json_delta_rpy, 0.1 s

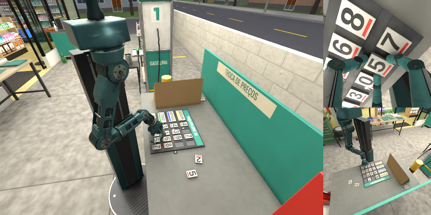R 101 180 20, 0 0 -100, -51 -86 0, 45, tips 0 -31 152, 27 16 153, -27 15 152. Base. Camera 674 -216 819, -63 50 -60, 63 77 -2

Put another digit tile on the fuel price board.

{"arm": {"grip": 0.32, "index": {"index_x": 1.0, "index_y": 0.8, "index_z": 0.1}}}
